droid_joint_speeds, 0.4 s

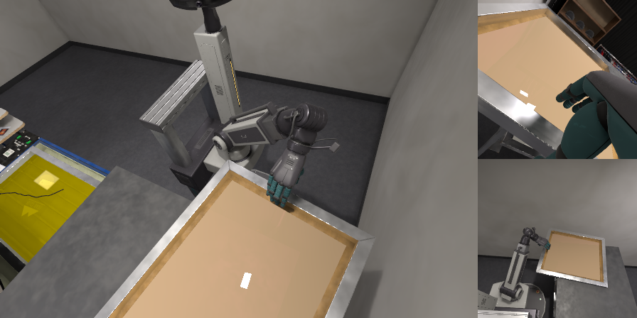R joints 18 131 40 -48 -112 53, 420 -255 1232, -2 -12 -99, -13 -98 12, 80, tips 14 0 122, 21 95 122, 4 96 123, -13 96 119, -28 95 102. Torso joints 579. Camera 522 -560 1871, -38 45 -81, 87 46 -16

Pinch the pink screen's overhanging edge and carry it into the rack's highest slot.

[-0.17, 0.05, 0.010, -0.42, 0.10, -0.08, 0.00, 0.002, -0.013, 0.000, 0.000, 0.012, -0.004, 0.000, 0.013, 0.000, 0.001, 0.010, 0.002, 0.000, 0.008, -0.005, 0.000]
